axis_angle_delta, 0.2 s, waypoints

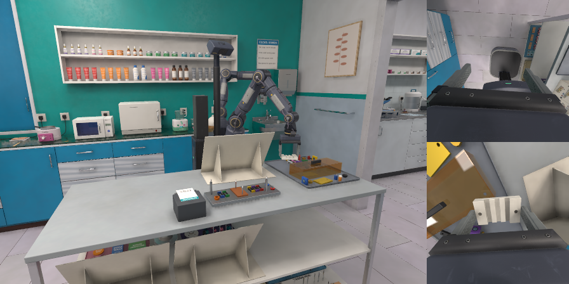R 266 -543 126, 0 0 -100, -95 33 0, 92. L 420 151 385, 0 0 -100, 0 -100 0, 110. Base. Camera -527 -1747 537, 25 94 -23, 97 -26 -1

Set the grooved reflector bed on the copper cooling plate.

right position: -3.8 -4.6 0.3; rotation: -0.05 -0.01 -1.00 8.6; gripper: 8.2
left position: 0.0 0.0 0.0; rotation: -0.32 -0.95 -0.05 0.1
base: 0.0 0.0 0.0
